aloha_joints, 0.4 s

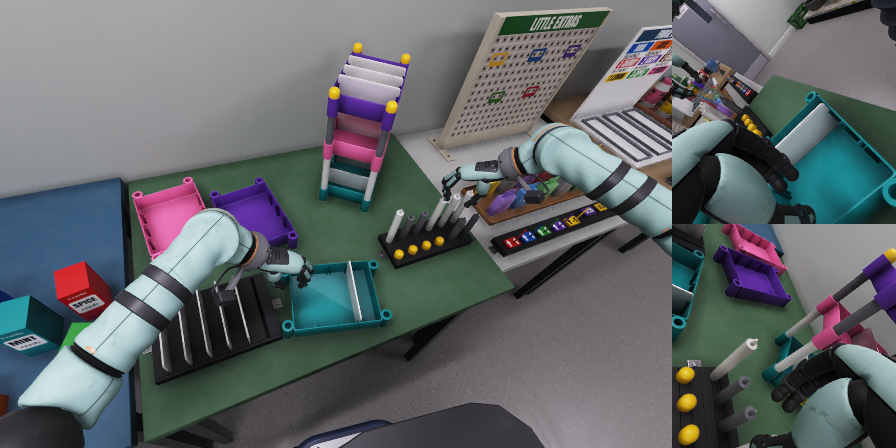R joints 47 59 -38 92 101 -70 1, 538 -239 951, 0 0 -100, 64 77 1, 30, tips 13 18 104, 18 60 105, 4 61 105. L joints 37 45 -37 97 111 -79 -31, 438 137 874, 0 -9 -100, -1 100 -9, 22, tips 12 -22 105, 18 -57 105, 3 -57 105. Torso joints 288. Base. Camera 154 175 1437, 58 -22 -79, -22 -97 11
[0.644, 0.790, -0.651, 1.686, 1.929, -1.386, -0.543, 0.27, 0.012, -0.022, 0.105, 0.018, -0.057, 0.105, 0.003, -0.057, 0.105, 0.816, 1.022, -0.658, 1.609, 1.759, -1.224, 0.011, 0.38, 0.013, 0.018, 0.104, 0.018, 0.060, 0.105, 0.004, 0.061, 0.105, 0.288, 0.000, 0.000, 0.000]

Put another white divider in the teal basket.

[0.528, 0.928, -0.580, 1.657, 1.932, -1.350, -0.612, 0.27, 0.013, -0.023, 0.104, 0.018, -0.056, 0.105, 0.003, -0.057, 0.105, 0.817, 1.021, -0.659, 1.607, 1.759, -1.225, 0.011, 0.38, 0.013, 0.017, 0.105, 0.018, 0.060, 0.105, 0.004, 0.061, 0.105, 0.288, 0.000, 0.000, 0.000]
